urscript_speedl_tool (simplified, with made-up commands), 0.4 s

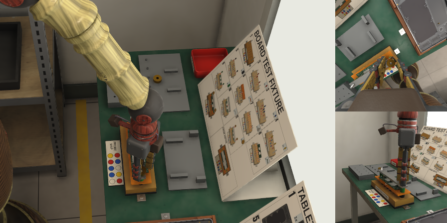R 15 1280 764, -1 100 1, -41 0 -91, 35. Camera 1386, 5 80 60, 100 -7 0

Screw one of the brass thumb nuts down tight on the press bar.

speedl(in_tool([0.001, 0.000, -0.001, 0.00, 0.00, -2.09]), a=5)
rq_move(186)
